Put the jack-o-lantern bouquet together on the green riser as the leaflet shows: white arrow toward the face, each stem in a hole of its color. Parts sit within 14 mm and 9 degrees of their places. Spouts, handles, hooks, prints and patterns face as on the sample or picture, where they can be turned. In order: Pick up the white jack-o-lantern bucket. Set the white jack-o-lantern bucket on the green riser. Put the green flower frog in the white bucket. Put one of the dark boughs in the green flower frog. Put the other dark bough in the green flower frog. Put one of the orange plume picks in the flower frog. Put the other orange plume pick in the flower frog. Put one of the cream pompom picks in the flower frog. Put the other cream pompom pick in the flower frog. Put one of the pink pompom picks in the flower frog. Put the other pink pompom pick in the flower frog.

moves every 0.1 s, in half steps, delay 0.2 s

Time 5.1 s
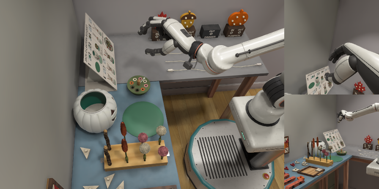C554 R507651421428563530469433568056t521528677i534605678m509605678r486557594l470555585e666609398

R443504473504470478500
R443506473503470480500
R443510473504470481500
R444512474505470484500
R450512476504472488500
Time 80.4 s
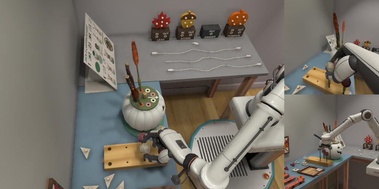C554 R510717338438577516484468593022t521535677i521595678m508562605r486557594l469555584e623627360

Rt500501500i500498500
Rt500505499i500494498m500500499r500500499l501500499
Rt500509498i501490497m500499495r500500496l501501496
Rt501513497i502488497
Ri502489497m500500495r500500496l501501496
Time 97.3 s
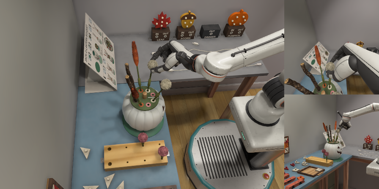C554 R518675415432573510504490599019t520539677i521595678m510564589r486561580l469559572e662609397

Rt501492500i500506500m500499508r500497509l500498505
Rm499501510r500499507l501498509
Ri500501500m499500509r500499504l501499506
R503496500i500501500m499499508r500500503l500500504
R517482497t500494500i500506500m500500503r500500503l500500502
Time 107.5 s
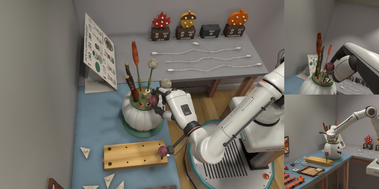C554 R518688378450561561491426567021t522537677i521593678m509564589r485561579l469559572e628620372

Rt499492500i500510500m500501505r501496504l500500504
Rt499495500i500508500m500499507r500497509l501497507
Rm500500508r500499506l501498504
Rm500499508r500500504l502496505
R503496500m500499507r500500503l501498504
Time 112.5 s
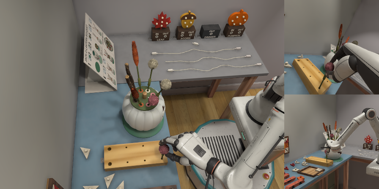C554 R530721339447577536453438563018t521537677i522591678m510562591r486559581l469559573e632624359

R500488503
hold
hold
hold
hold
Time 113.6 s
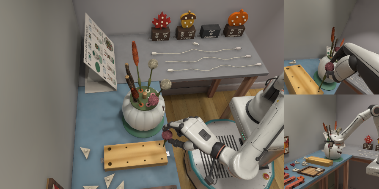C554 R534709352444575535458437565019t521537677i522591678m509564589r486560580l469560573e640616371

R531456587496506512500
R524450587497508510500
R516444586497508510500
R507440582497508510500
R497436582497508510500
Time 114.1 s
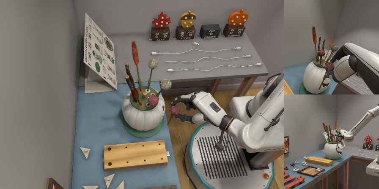C554 R542697375437569534467436570019t521537677i522591678m509564589r486560580l469560573e655610390

R488436578499506512500t502515497i501487497r499501499
R479442576499502514500
R473454572499496519500
R478478551501492518500
R486500527503490517500
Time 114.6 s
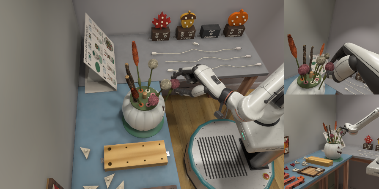C554 R540681397431564534476436573019t521537677i521591678m509564589r485561579l469560572e670609403

R492510507502492511500
R496508502
hold
hold
hold
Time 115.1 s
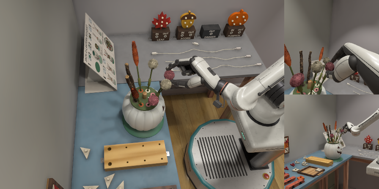C554 R536679404422556529478433571019t521538677i521592679m509564589r485561579l469560572e673610403

hold
hold
R500500500
hold
R500500500
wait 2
R487504511497498500500
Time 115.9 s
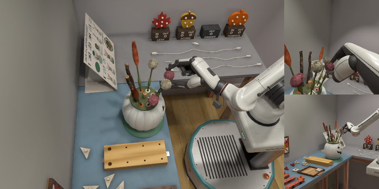C554 R536679404422556529479433571019t521538677i521592679m509564589r485561579l469560572e672610403

R475508517496498499500
R481512513
R490514503
R496518499
R494520498
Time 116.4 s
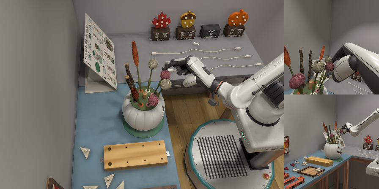C554 R532681406422557527478434572019t521538677i521592679m509564589r485561579l469560572e670609401

R492522497
R490522497
R492518497
R496514499
hold
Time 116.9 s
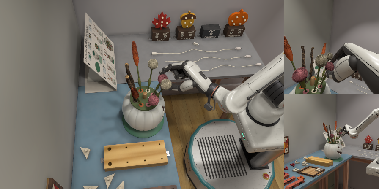C554 R530687405422556528478434572019t521538677i521592679m509564589r485561579l469560572e664609398

hold
hold
R500500500t501510498i502489498
R500502500t500504499i500496499
R500502500t500499500i500501500
Rt500499500i500501500
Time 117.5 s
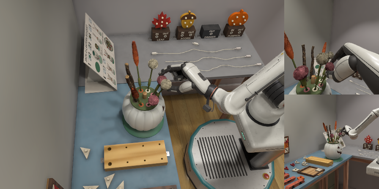C554 R529688404422556527478434572019t521537677i521592679m509564589r485561579l469560572e661609397

Rt500498500i500502500
Rt500498500i500502500
Rt500495500i500507500m500499502r500499502l500499502
Rt500492500i500510500m500500503l500500504
R502498501t500495499i500508499m500498510r500497508l501498505
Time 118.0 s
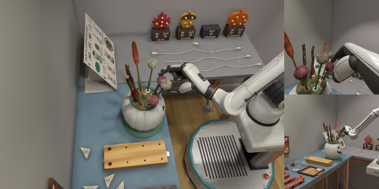C554 R529689404422556528478434572023t521535677i521594679m509564589r485561579l469560572e661609397

R518486496i500503499m500501510r500498505l502497508
R535470489t500501500m500500509r501496506
R547452487m500499507r501498505l500499503
R547440487l500500503
R545430486m500500503r500500503
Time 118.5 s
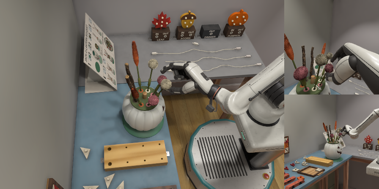C554 R533686403422556528478434572033t521529676i521603678m509563600r486557587l469556581e666609399

R542426486m500500502r499501502
R534436490r499501502l501499501
R528450493m500500501r500501502l501499501
R515468496
R507484498
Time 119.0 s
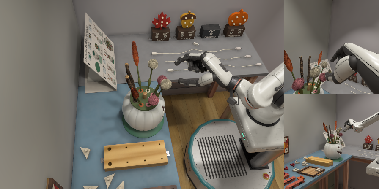C554 R545668399422556527478434572031t521530677i521603678m509561605r486556592l469556584e684613411

hold
hold
R499500502
hold
hold
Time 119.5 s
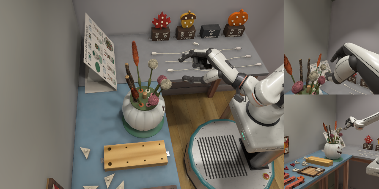C554 R547664398422557527478434572032t521530677i521603678m509562605r486557593l470555585e687614414

hold
hold
hold
hold
hold
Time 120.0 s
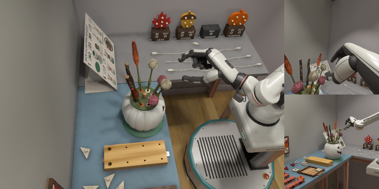C554 R547664398422556527478434572032t521530677i521603678m509562605r486557593l470555585e687614414

done
